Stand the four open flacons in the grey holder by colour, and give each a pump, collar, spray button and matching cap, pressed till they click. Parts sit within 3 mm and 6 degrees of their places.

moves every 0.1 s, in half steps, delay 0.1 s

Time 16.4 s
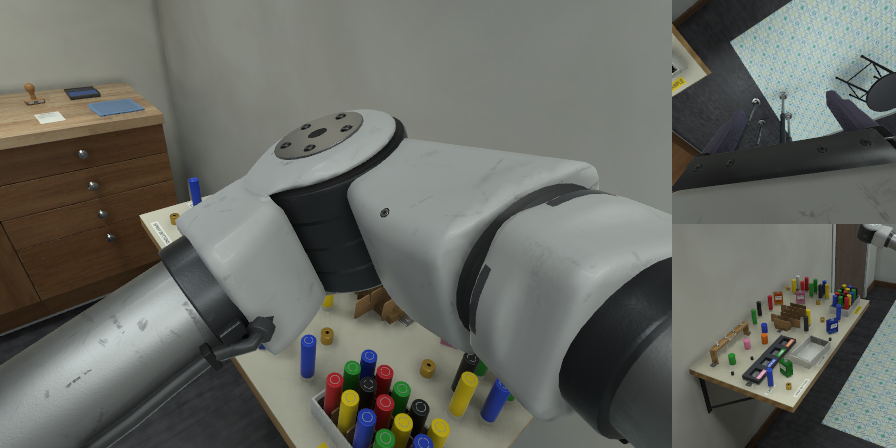C535 R538577217501600500543499410110e501536299

hold
B500501500
B500504500
B501508500
B502513500
B502517500
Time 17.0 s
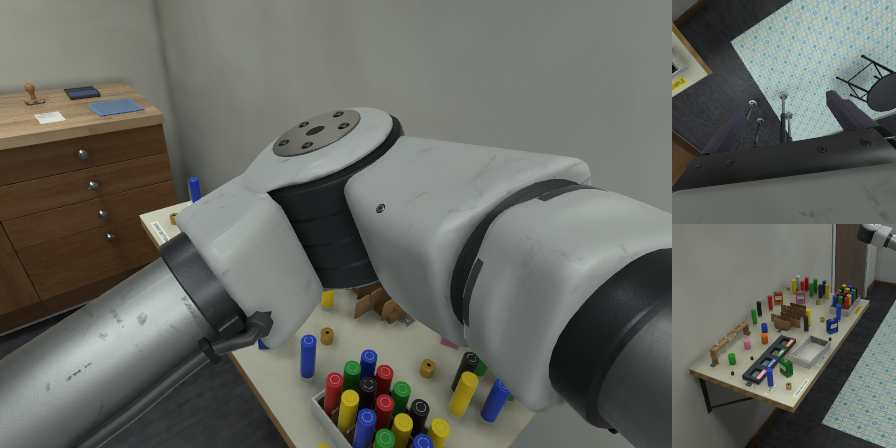C535 R537577219501600500543499410110e500536302

B502521500
B502525500
B503528499
B503531499
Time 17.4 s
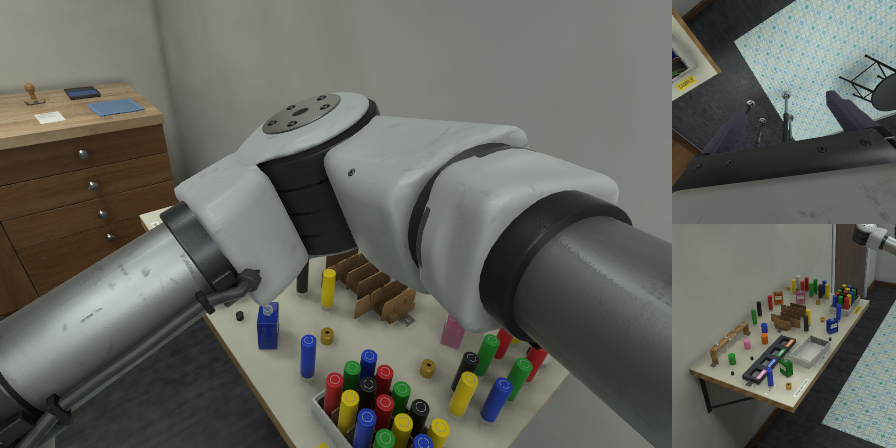C535 R534577228501600500543499410110e497536312

B504534500
B504536500
B504538499
B504541499
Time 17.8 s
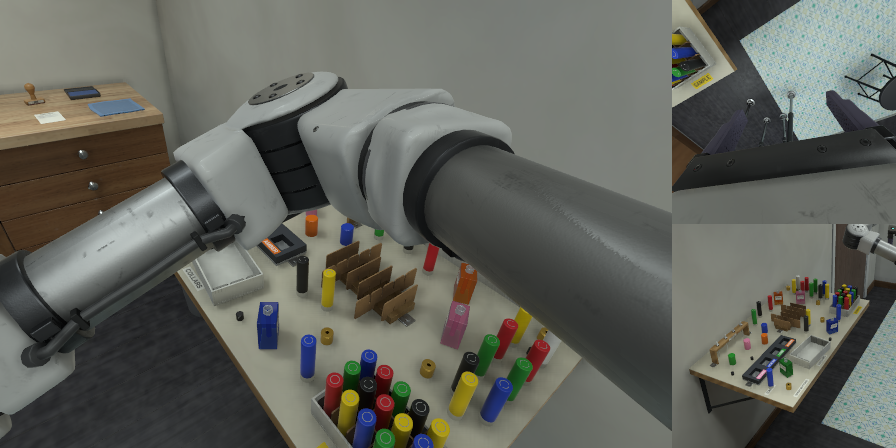C535 R530577240501600500543499410110e493536322

B504543500
B505543500
B505544500
B505544499
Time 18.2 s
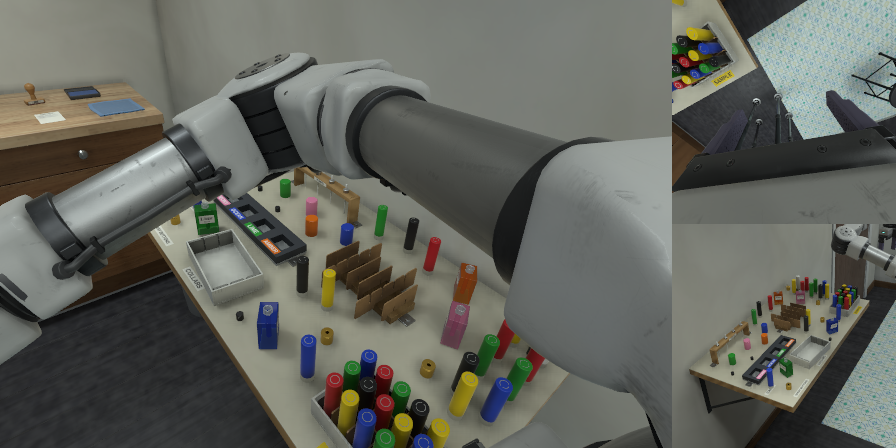C535 R523577260501600500543499410110e486536344

B504544499
B504544499
B505543500
B505541500
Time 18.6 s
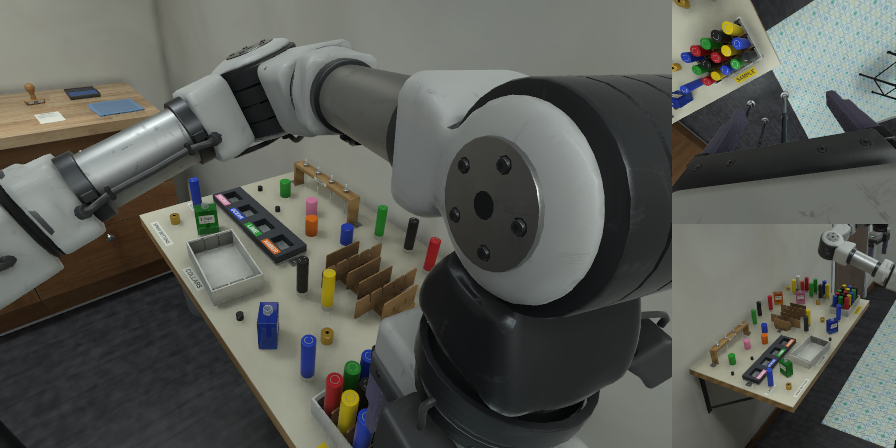C535 R516577277501600500543499410110e479536362

B504539500
B504538499
B504535499
B503532500
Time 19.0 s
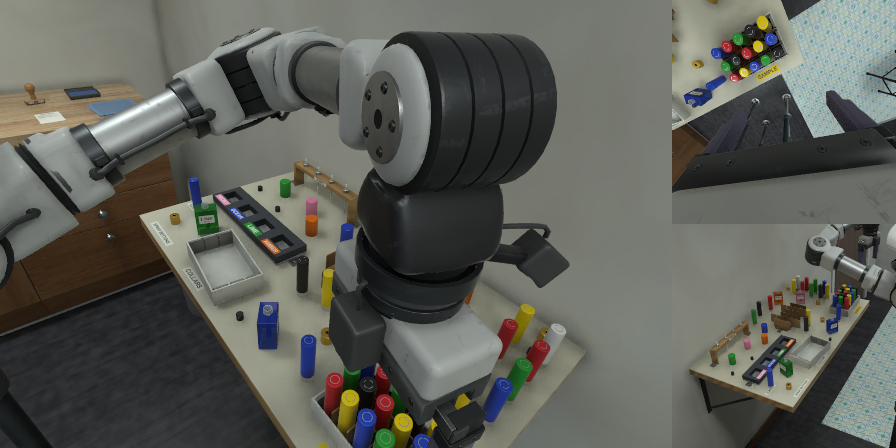C535 R510577293501600500543499410110e474536377

B503529500
B503526500
B502523500
B502519500
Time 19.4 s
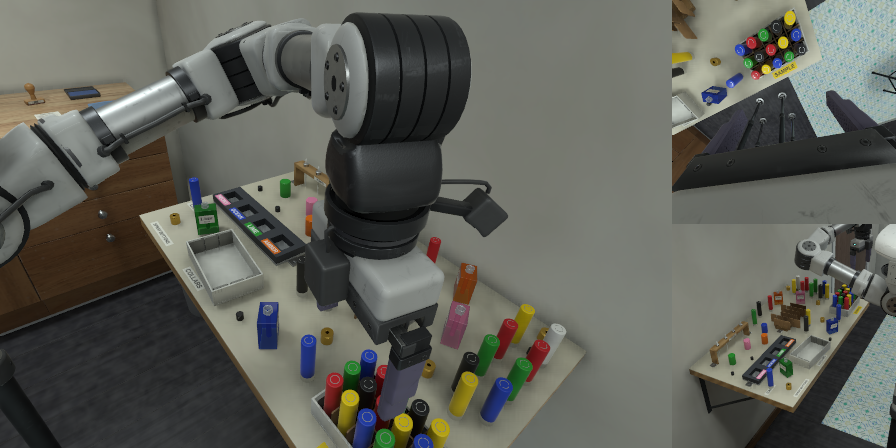C535 R506577305501600500543499410110e470536388

B502515499
B501510500
B500506500
hold
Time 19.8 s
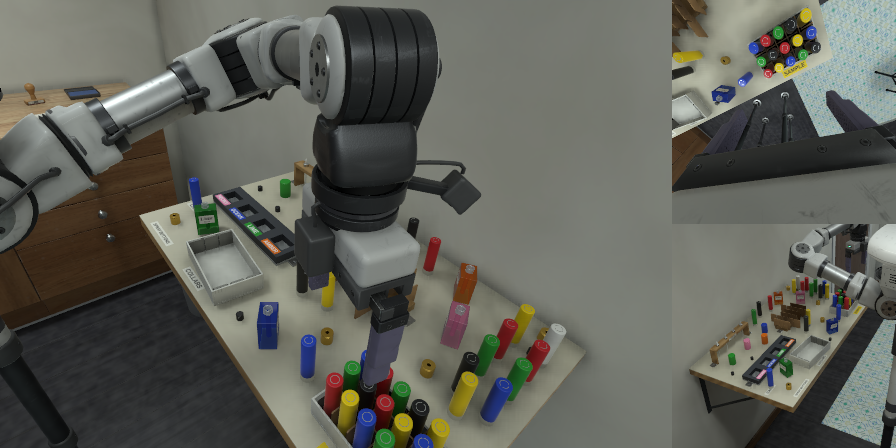C535 R505577310501600500543499410110e468536393

hold
hold
hold
hold
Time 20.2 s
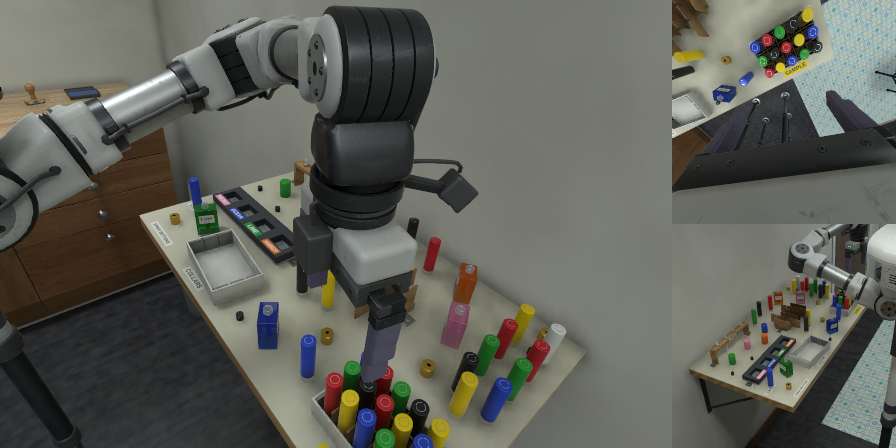C535 R504577310501600500543499410110e468536393

R491500517500502500460
R478500536500506500460
R463500561500512500460
R452500578500516500500
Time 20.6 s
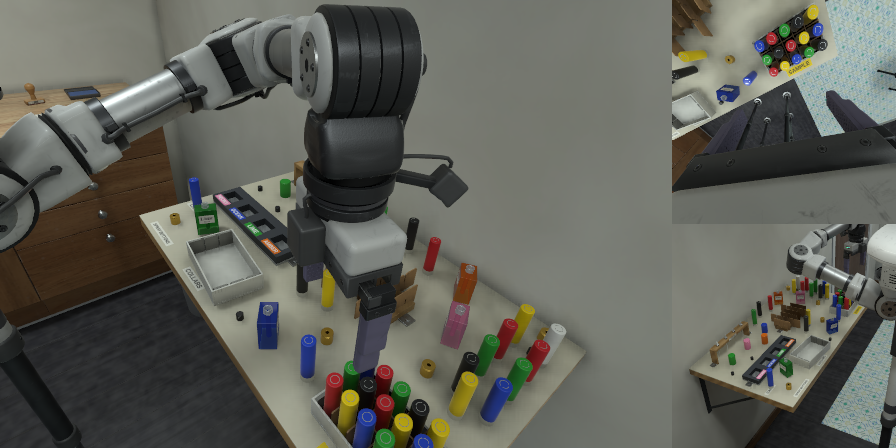C535 R501577316501600500540499408106e463537399

R448500588500516500465e412494569
R446502589501516501500e402492567
R446516587501516501500e406514561
R451538580501516501500e404516555
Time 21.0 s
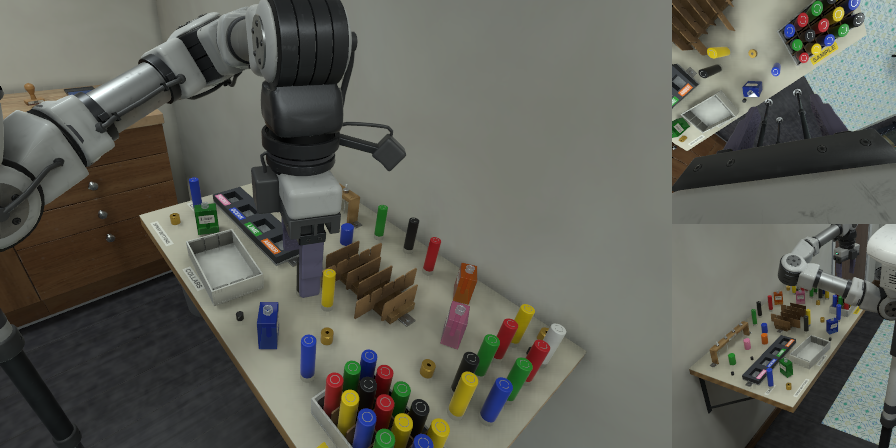C535 R490578335501600500528500404064e443539414

R460560569501518501500e414524545
R466576555501518501500e434546538
R474590540500516500500e450558529
R482594530500516500500e462558521
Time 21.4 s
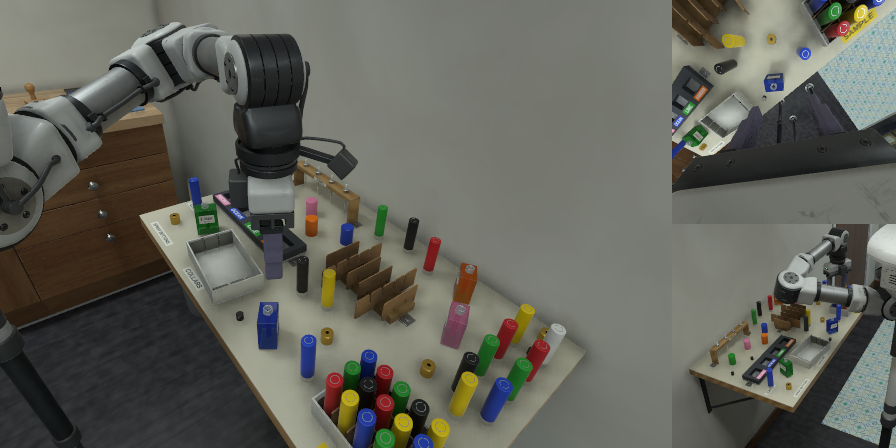C535 R482592348501600500516500401064e428548422

R488586519500514500500
R492574512500512500500
R497556506
R499538501
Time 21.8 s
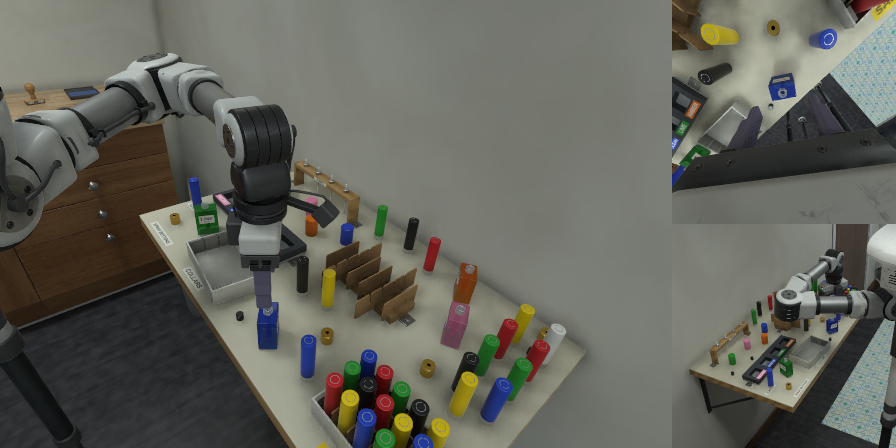C535 R479610352501600500506500400064e424557424

R500520500
hold
hold
hold
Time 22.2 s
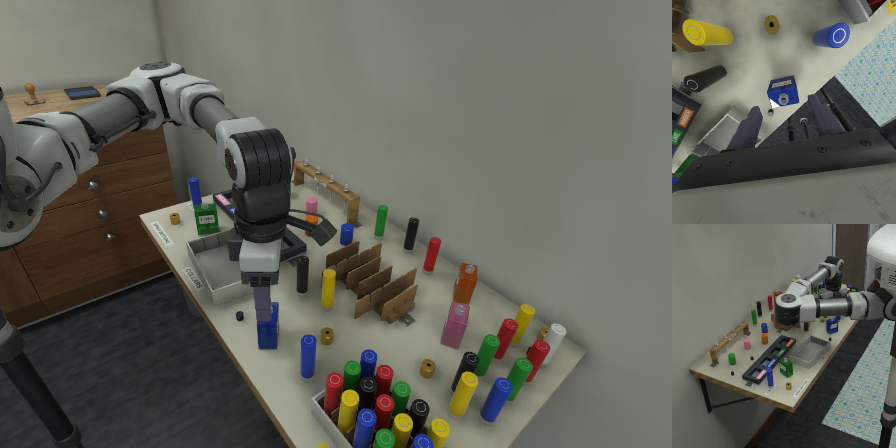C535 R479614353501600500506500400064e424559425

R501520501
R501542501
R501550501
R500544500500502500500
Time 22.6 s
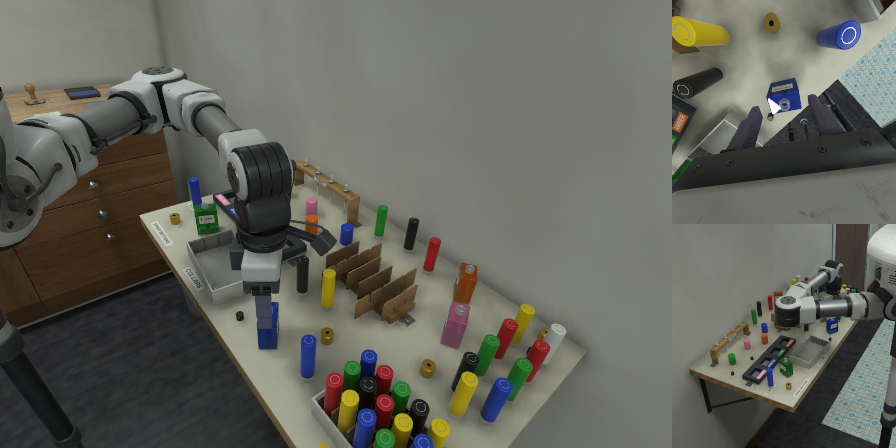C535 R479619353501600500506500400064e424561425

R500534500
R500526500
hold
R500504500
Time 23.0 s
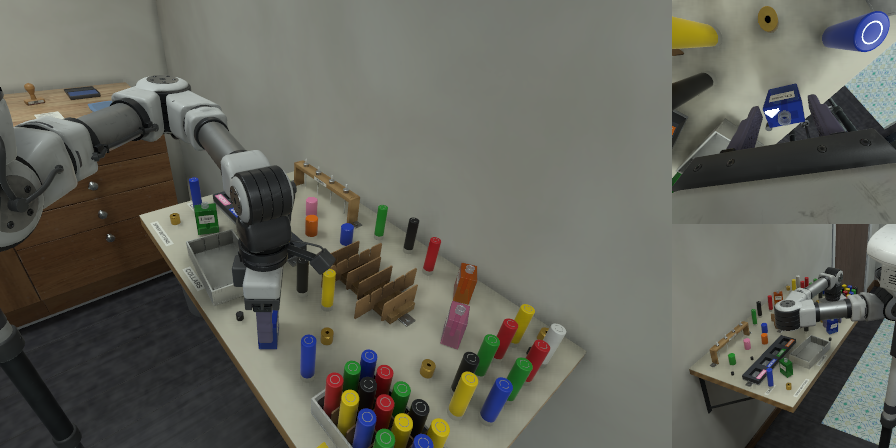C535 R479626353501600500505500400064e424565425

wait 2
R500500500500500500460
R500500500500500500460
R500500500500500500460
hold
R500500500500500500460
R500500500500500500460
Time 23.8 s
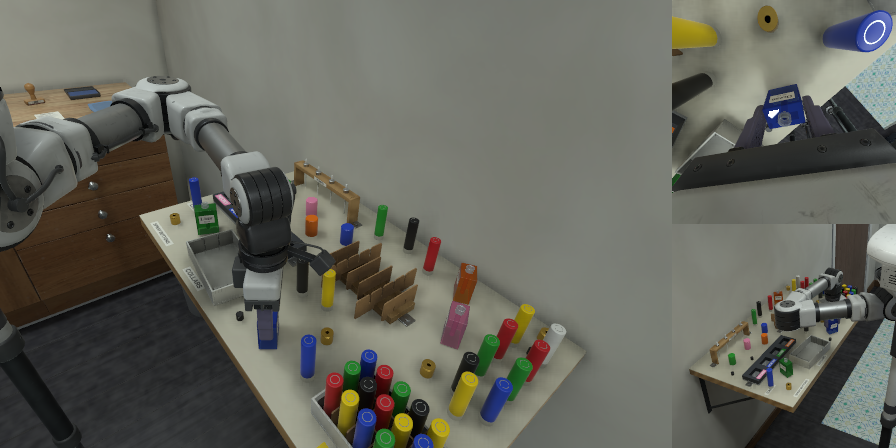C535 R479626353501600500505500400046e424565425

R500500500500500500490
R500500500500500500490
R500488500500500500490
R500468500
R498442507500496500500
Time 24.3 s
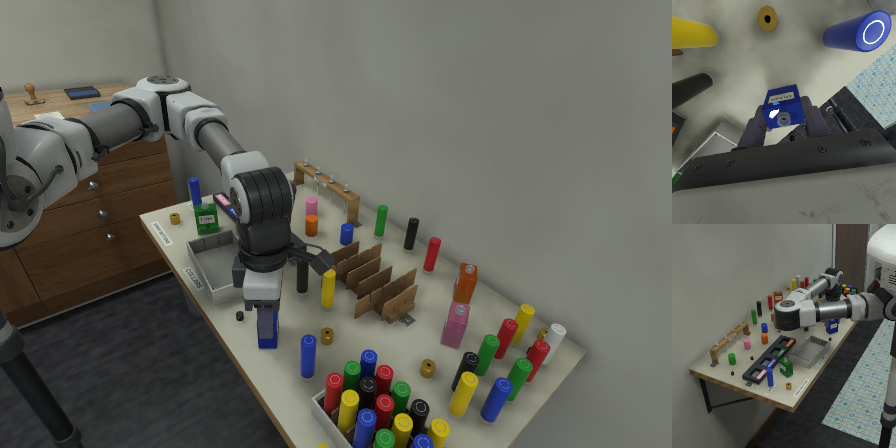C535 R479625353501600500505500400046e424563425

R495416518500492500500e479466503
R489410542500490500500
R481424568500486500500
R474444588501480501500
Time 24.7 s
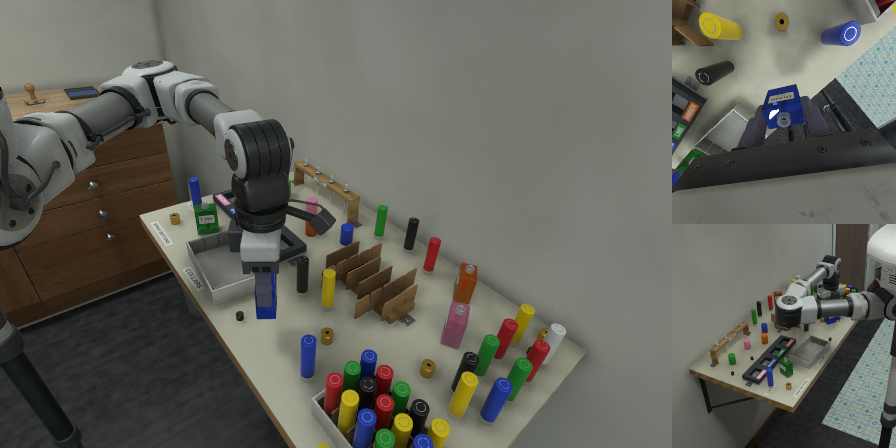C535 R478608359501600500511500401046e413556426

R471460599501480501500
R471472605500480500500
R469482606500480500500e397486491
R469488606500480500500e406470483
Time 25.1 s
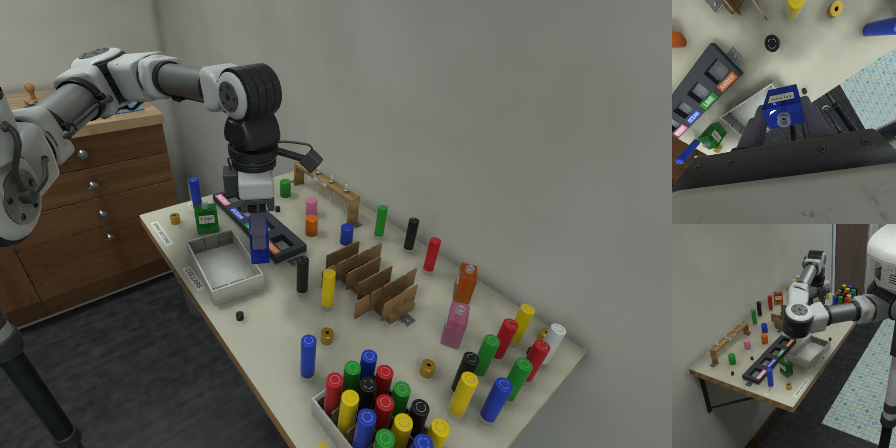C535 R472600381501600500526500403046e391554426

R469494606501480501500e417484483
R471500608501480501500e431500484
R471504608500480500500
R469510606501480499500
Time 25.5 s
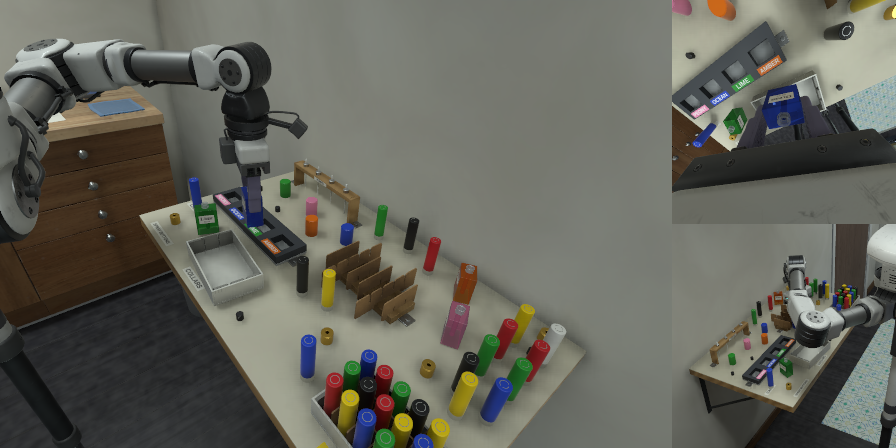C535 R465599404500600500540500408046e375553422

R471516605503480500500
R471526602501480501500
R472538601500480500500
R476550589501482499500
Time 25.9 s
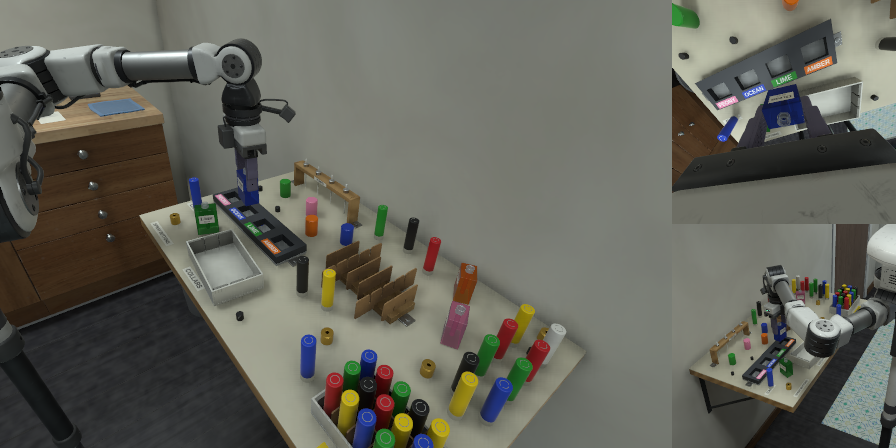C535 R458603427500600500554500416046e368557420

R481558571503482500500
R488556546501486501500
R495544521500494500500
R500526506
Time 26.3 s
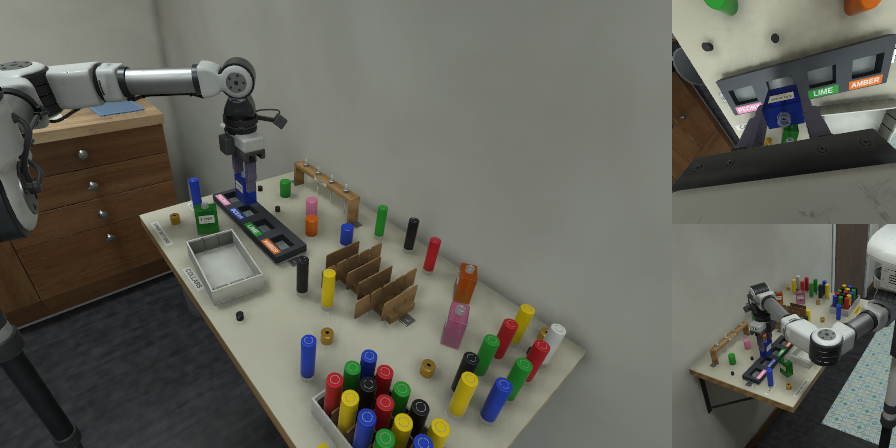C535 R454615441500600500563500422046e366563419

R501510501
hold
hold
hold
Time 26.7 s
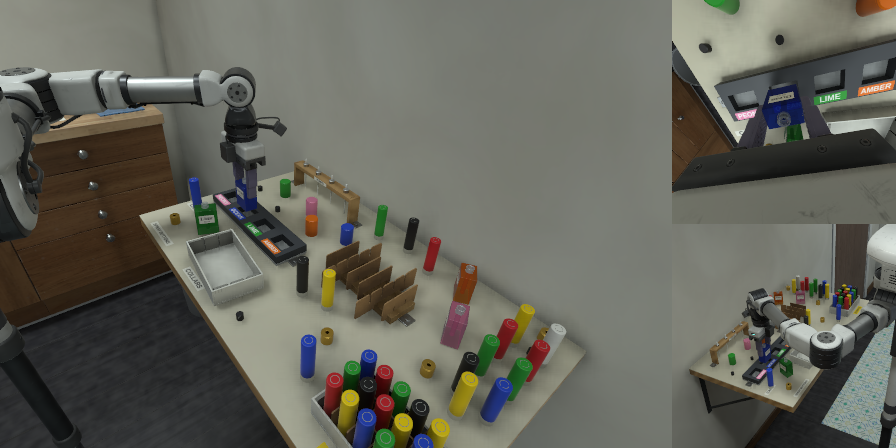C535 R455617441500600501563500422046e366564419

hold
R500504500500498500500
R501508499
R501510499
R500508500501500501500
R500510500
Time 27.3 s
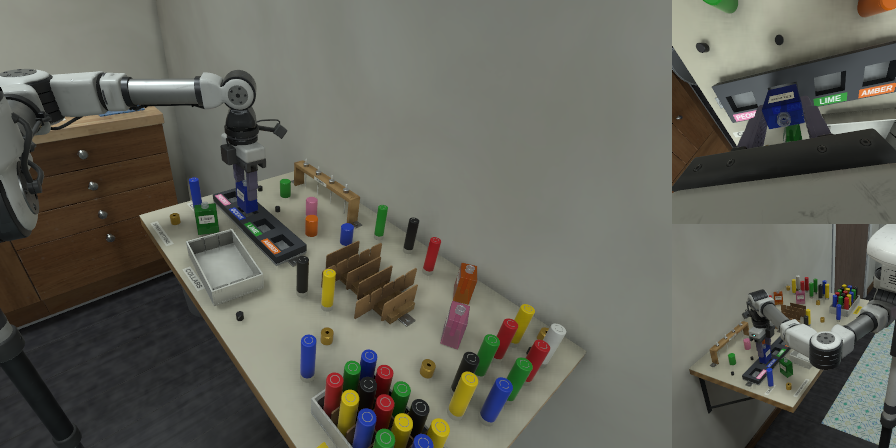C535 R455619441500600501563500423046e366564419

R500510500500500500500
R500514500
R500516500
R500516500
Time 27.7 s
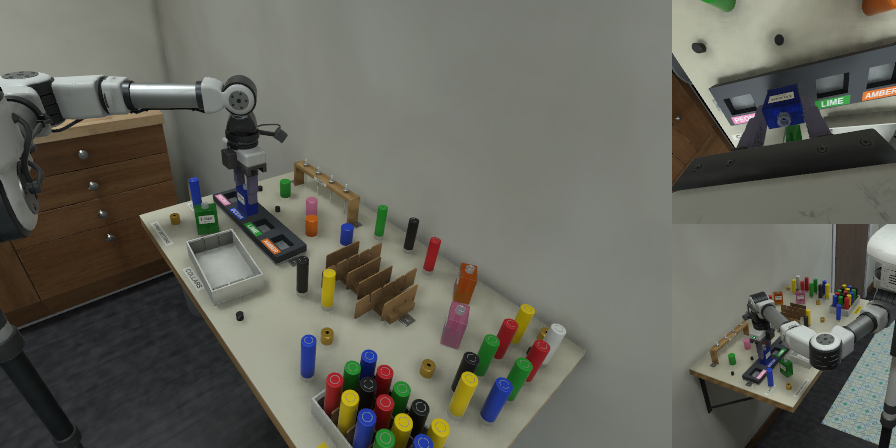C535 R455622441500600501564501423046e366566419

R500514500
hold
hold
hold
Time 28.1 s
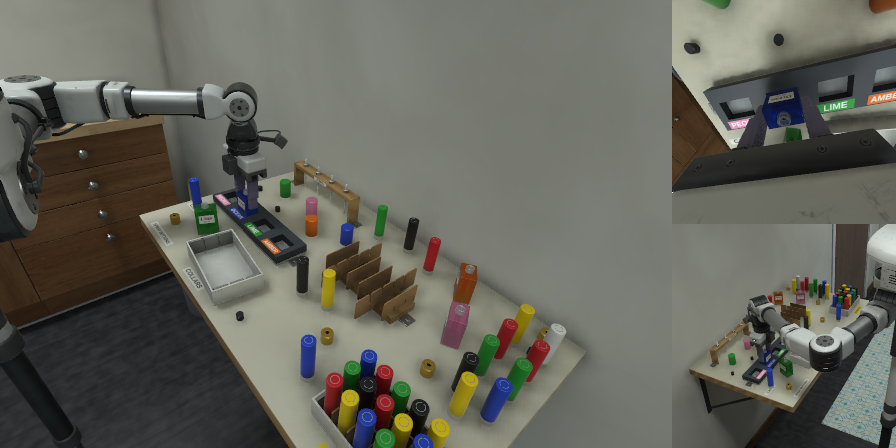C535 R455625441500600501564501423046e366567419

R500500500500500500510
hold
hold
hold
hold
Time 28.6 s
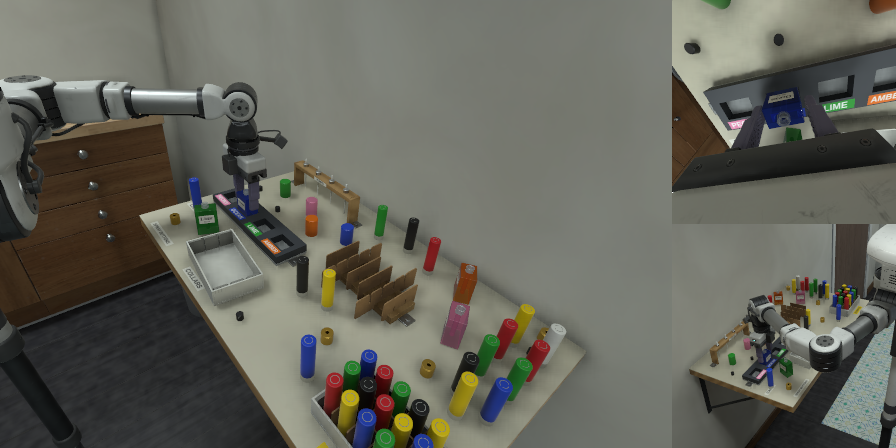C535 R455625441500600501564501423056e366567419

hold
R500480500
R501458499
R504442496
R513440488500498500500
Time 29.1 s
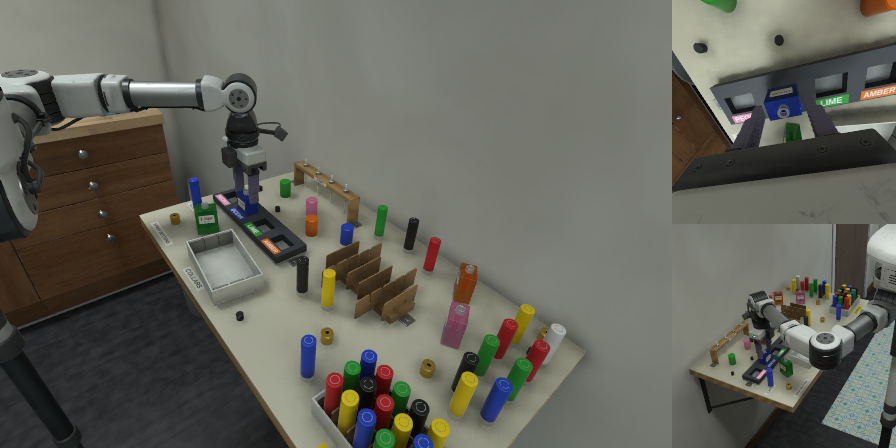C535 R455617441500600501564501423056e367563419

R541456468500494500500
R566476448500490500500
R581490435500488500500e570494523
R586496431500488500500e580498522
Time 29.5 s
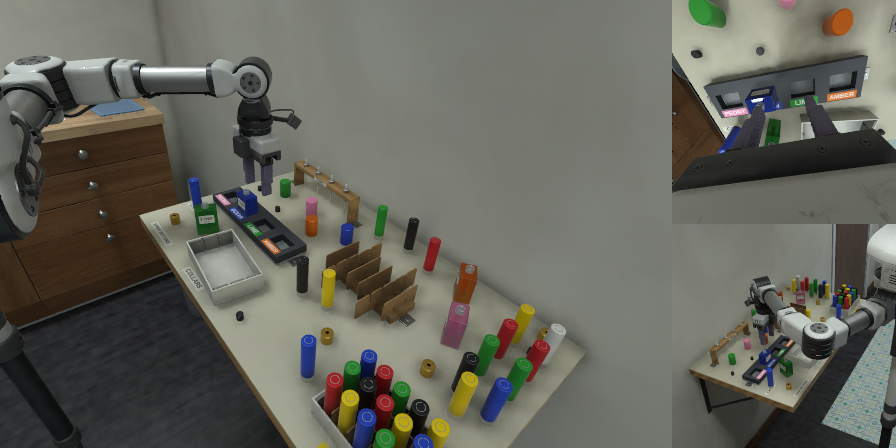C535 R468610431500600501568501427056e377559423

R586500431500488500500e585500520
R586500431500488500500
R586502431499488499500
R586502431499488499500
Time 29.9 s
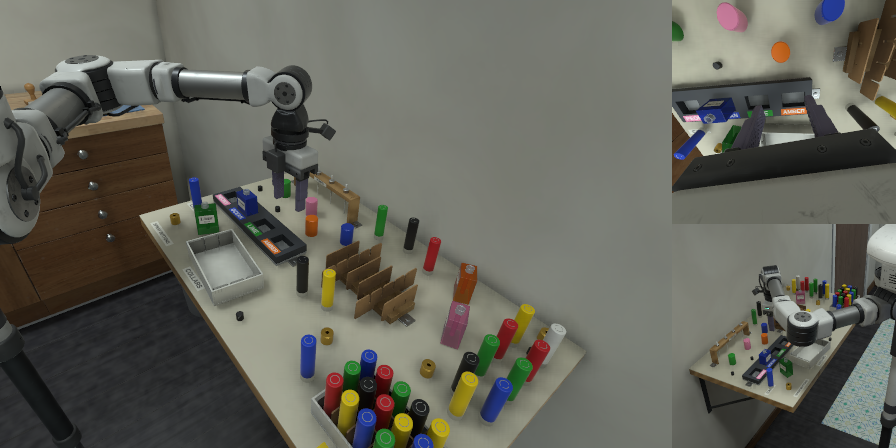C535 R486610415500600501575501434056e396558427

R586500431500488500500
R586500431500490500500
R586500431499490499500
R586500431499488499500
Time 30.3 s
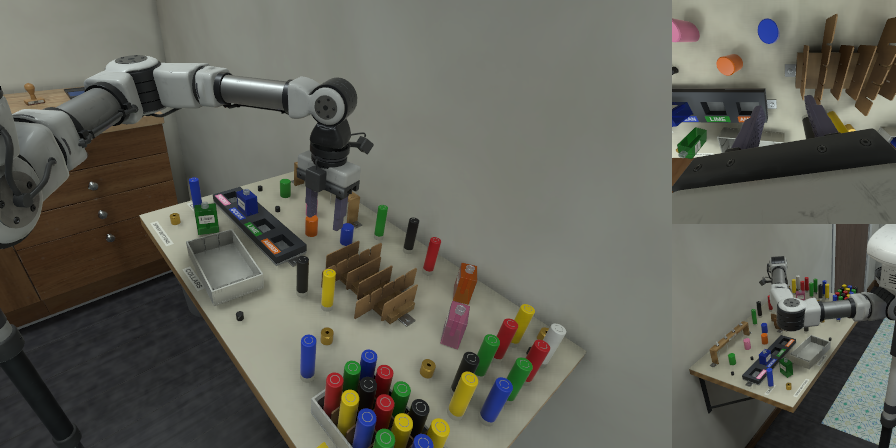C535 R505610400500600500580500440056e418557426

R584500432500488500500
R586500431501488499500
R587500432500488497500
R587500432499488499500
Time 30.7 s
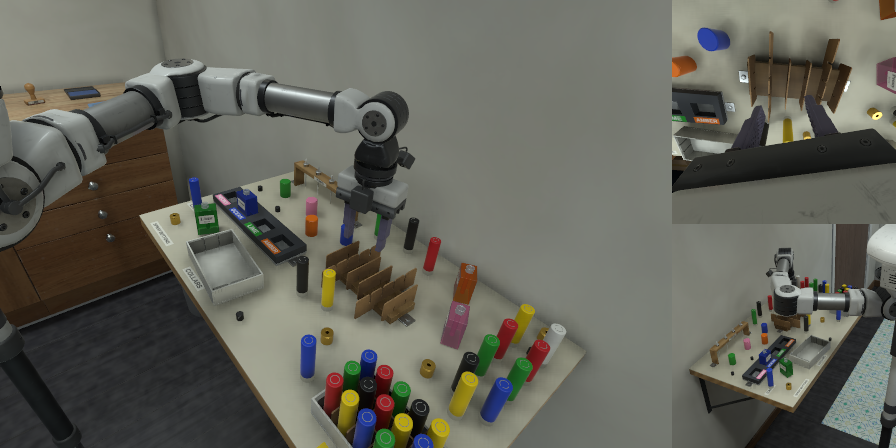C535 R521610387500600500585500447056e434556421

R586500431500488500500
R586500431501488499500
R586500431500490497500
R584502432500490497500
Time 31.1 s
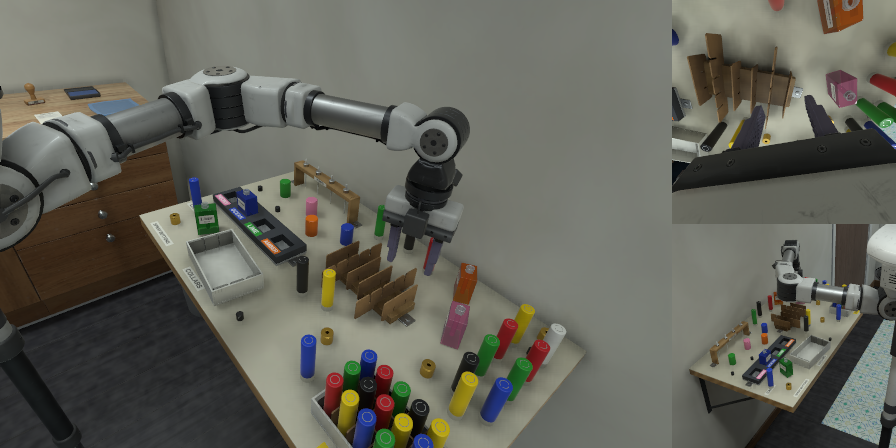C535 R542610370500600500590500455056e459555407

R578506437500490500500
R569508445500490500500
R547512463500492497500
R527514479500496497500
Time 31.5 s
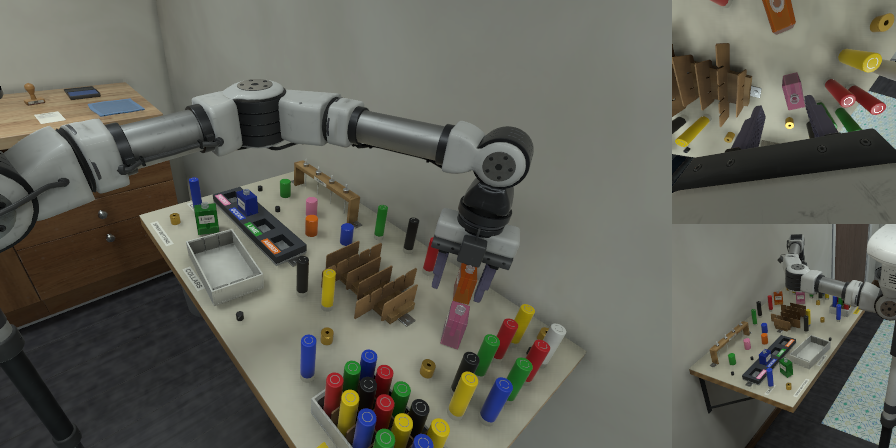C535 R556612358500600500592500462056e471556396

R510508493
R504504499
hold
hold
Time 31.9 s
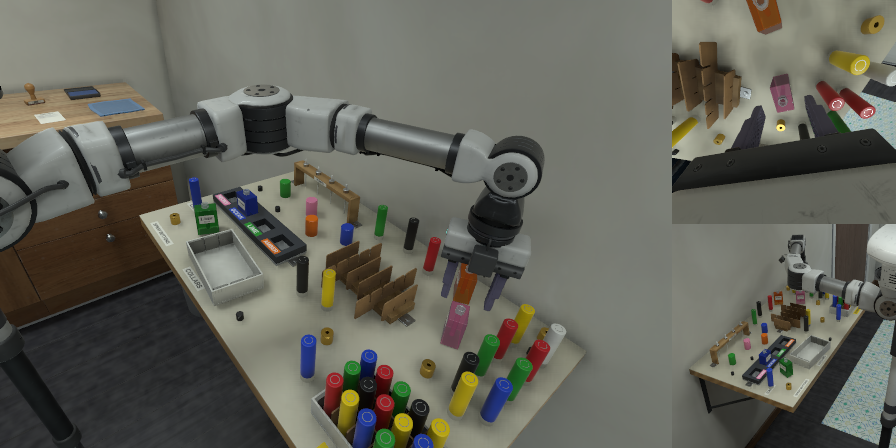C535 R558613357500600500593500463056e474557392

R497522500500500500492
R494542500
R497550500
R500544500
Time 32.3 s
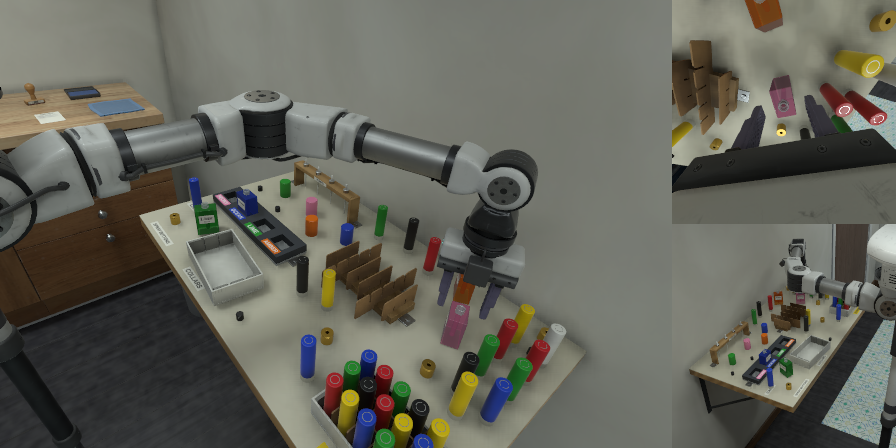C535 R557619357500600500593500462056e474559393

R500536500
R500526500
R500514500
hold
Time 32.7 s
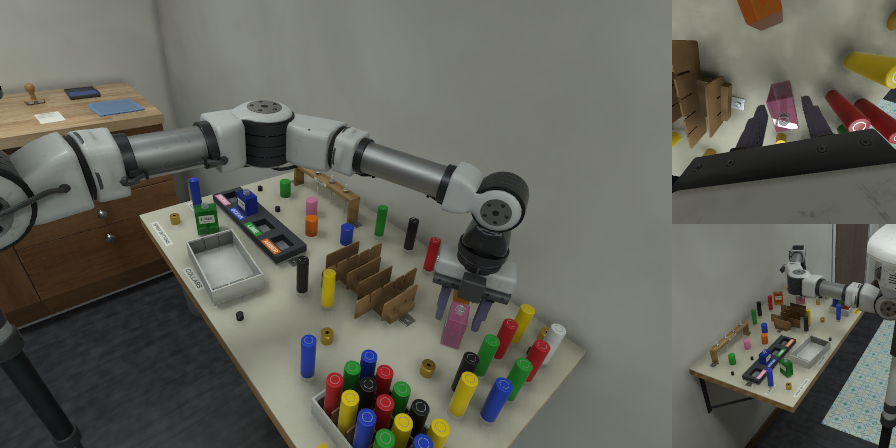C535 R557626357500600500593500463048e474563393

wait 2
R500500500500502500460
R500500500500502500460
R500500500500500500460
hold
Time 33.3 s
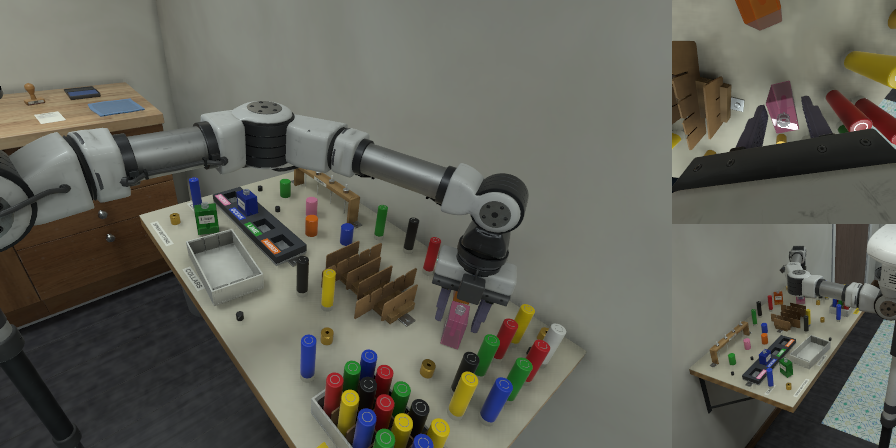C535 R557626357500600500592500462048e474563393

R500500500500500500460
R500500500500500500469
hold
hold
R499488501
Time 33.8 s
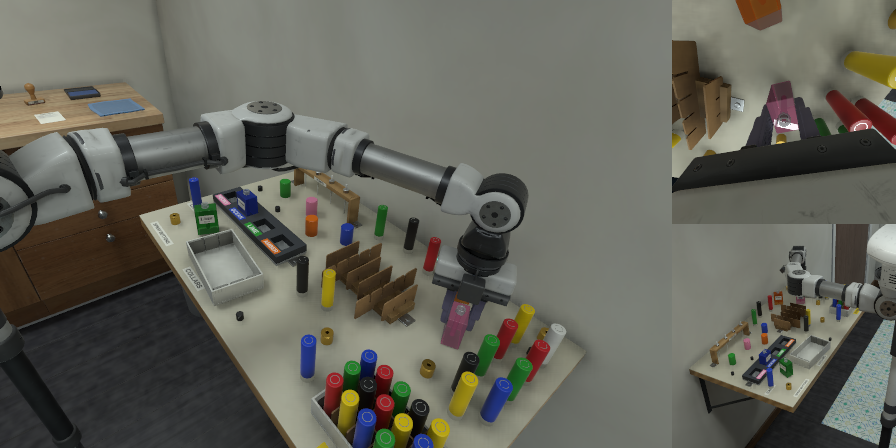C535 R557626357501600500593499462030e474563393

R499470501
R491446508500496500500
R478424520500488500500e482468522
R461416535500482500500
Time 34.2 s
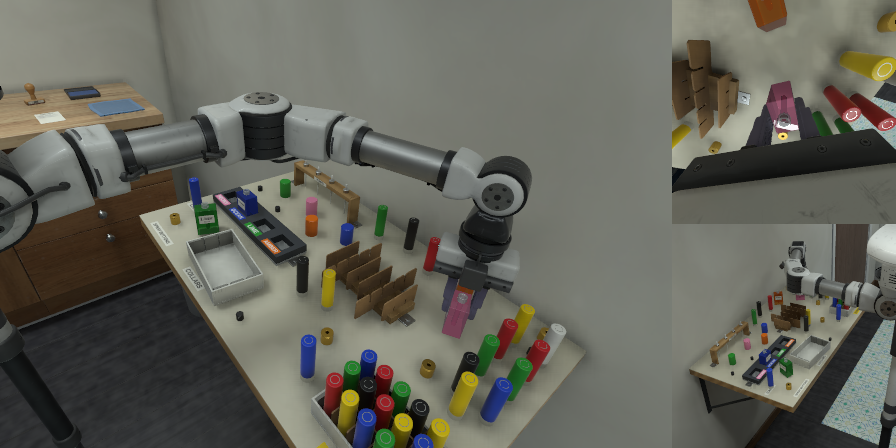C535 R555616359501600500594499466030e472559396

R447422546500480500500
R435438553501480501500
R428452560500480503500
R425466566499480501500
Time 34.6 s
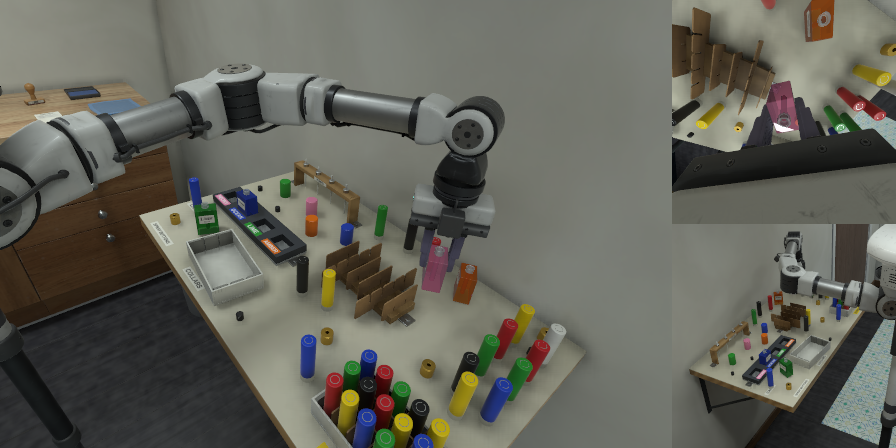C535 R542602370501600501598500480030e459551407

R422478568500480500500
R419488568500480500500
R419494568499480501500
R420498570500480503500
